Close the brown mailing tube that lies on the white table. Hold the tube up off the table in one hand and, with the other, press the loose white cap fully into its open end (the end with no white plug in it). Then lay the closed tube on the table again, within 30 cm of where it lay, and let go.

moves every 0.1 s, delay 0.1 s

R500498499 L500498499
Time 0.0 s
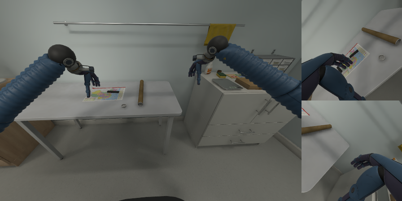C535 R579569410500600500493500600116t515473639i523611642m506611642r489611637e665564309 L417577381500600500506500400116t515527639i523389642m506389642r490388637e340587286

Lm500502500
Li497500500m499521499r500512501
L500499499i495500500m499554482r499551491
Li493500500m500566458r500572464
Lm501547444r502558437
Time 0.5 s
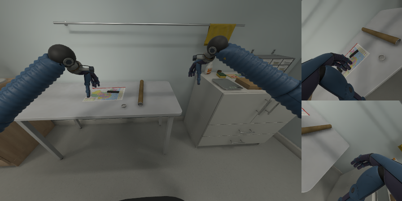C535 R579569410500600500493500600116t515473639i523611642m506611642r489611637e665564309 L417577381500600500506500400108t515527639i520389642m505419638r489411637e340587286

Lr502525447
hold
Lm501501495r501500493
Lt500499500i500501500
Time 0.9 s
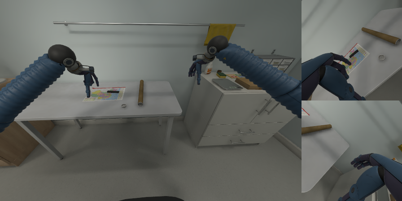C535 R579569410500600500493500600116t515473639i523611642m506611642r489611637e665564309 L417577381500600500506500400085t515527639i515389642m506466582r491469572e340587286

R497500500500501500500t500503501i500496500m500496500r500496500 L502501501500501500500t500496502i500504500m500500499
R493501502500503500500t500506502i500493500m500493500r500493500 L505504504500502500500t500493502i500507500
R484505505500507500500t500509502i500491500m500490500r500490500 L510512510501505500500t500491502i500509500
R475509509500511500500t500510501i500490500m500490500r500490500 L517519518501507500500t500490501i500510500
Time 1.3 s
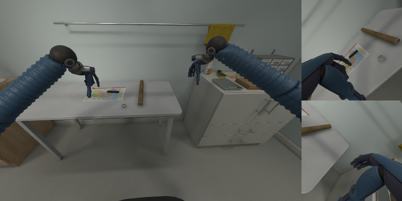C535 R578570410500600500495500600115t515476640i523606642m506607642r489607637e664565310 L418578382500600500505500400078t515523640i515394642m507466580r492469571e340588287

R466514512500515500500t500508503i500490500m500490500r500490500 L522526524501510500500t500491503i500510500
R461516515501518500500t500509501i500490500m500490500r500490500 L527531528501512499500t500489501i500510500
R459516516501519499500t500509502i500498500m500498500r500495500 L529534529501513499500t500489499i500510500
R458516515500519499500t500509502i500495500m500498500r500495500 L529534530502513500500t500490499i500511500
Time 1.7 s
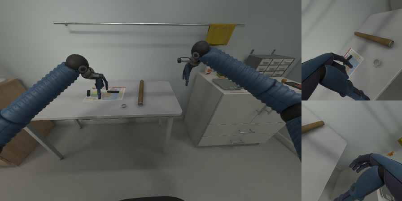C535 R564576415499600500517500599090t515488643i523593642m506593642r490594637e653566321 L427589392500600500491500400058t515509644i515407642m506466580r492469571e346594292

R457517515500519500500t500493498i500498500m500498500r500499500 L529533530502512500500t500497499i500511500
R458517515501519500500t500494498i500495500m500495500r500497500e455498530 L529534530502512499500t500495498i500511500
R458517515501519499500t500497499m500496500e458480527 L528532529502512499500t500494499i500510500
R458516515500519499500t500508499i500498500e456468526 L526529526502512499500t500493501i500510500
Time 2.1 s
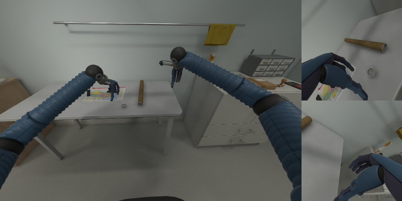C535 R546584422500600500544501590088t515487643i523589642m506590642r490590637e635567334 L440605406501600502472502404044t515503643i515422642m506466580r492469571e356602299

R459516515500519500500e454466524 L521523521501509500500t500492501i500510500
R459517516501519500500e450474522 L515517515501506500500t500490501i500510500
R459517516501519500500t500503500e446476520 L509508508501504500500t499489501
R458516515500519500500t500506502i500495500m500497500e441474518 L504501502t499488501i500505500
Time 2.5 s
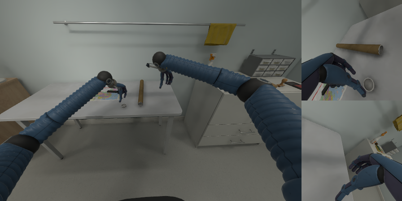C535 R528592429500600500568500574079t515494642i523587642m506588642r490588637e616553344 L449616415501600502459503409028t516493644i515435642m506465580r492469571e364606304

R459516515500519500500t500501500i500501500m500499500e436473516 Lt499488500i500504500
R459516516501519500500i500501500e433480513 L500498499t499489500
R459516516501519500500m500501500e431498511 Lt499498500i500505498m500501499r500500498
R459516516501519500500m500501500e428513509 Lt499500500i500501500m500501500r500500499
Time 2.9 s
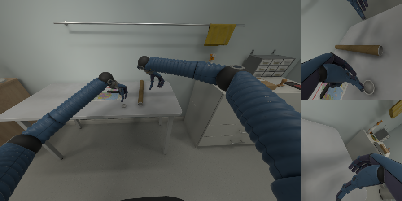C535 R510600436500600499586500551076t515496642i523587642m506586642r490588637e590542350 L450617416501600503458503409013t516481644i516440642m506464580r492469571e365606305

R460517516501519500500 Lt499496500
R460516516501518500500 L502497499t499497500i500501500
R462516514500517500500 Lt499495500i500503499m501501497r500499498
R465514512501516500500e415527489 Lt498498500i499500500m500501500r500500501
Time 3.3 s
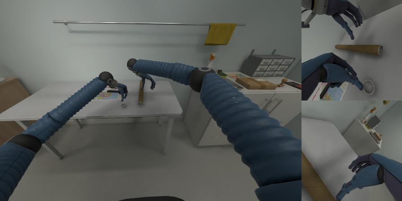C535 R493608443500600500597500525076t515496642i523587642m506587642r490588637e560547352 L450616416501600503458503409011t516480645i516441642m506464580r492469570e366606305

R474511508501512500500 Lt499498500i499500500r500500501
R485507505501508500500 Lt499496500i500503499m500501498r500500499
R494502502501504500500 Lt499497499i500499500m500501501r500500501
Lt499497500i500502499m500501500r500500499
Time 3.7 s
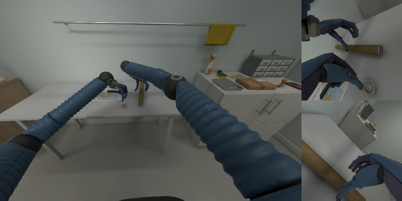C535 R481613448500600499600500506076t515496642i523587642m506587642r490588637e533554348 L450617416501600503458503409009t516478645i515443642m506464579r492468570e366606305

Lt499499500i500498501m500501501r500500501
hold
Lt499500499m500501502
hold
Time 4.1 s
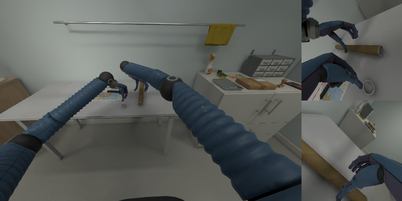C535 R480614448500600500600500505076t515496642i523587642m506587642r490588637e530555347 L450616416501600503458503409008t516477645i515442642m506464580r492468570e366606305

hold
R503497496 L501497499
R504496495 L502496499
hold
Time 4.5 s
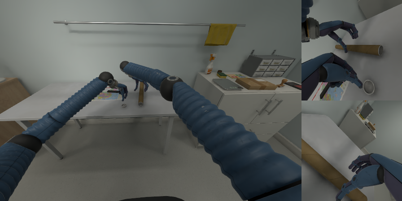C535 R480614448500600500600500506076t515496642i523587642m506587642r490588637e532555347 L450616416501600503458503409007t517475644i515441642m506465581r492468570e366606305

hold
hold
hold
hold
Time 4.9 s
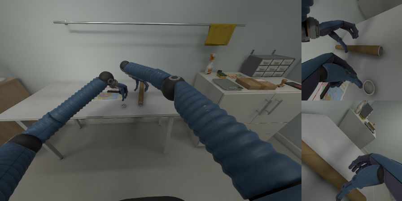C535 R480613448500600500600500506076t515496642i523587642m506587642r490588637e533554348 L451616416501600503458503409007t517475644i515441642m506465581r492468570e366606305

hold
R502502498 L501501498
R501507498 L502506498
R501515498 L502515498
R501520498 L501521499
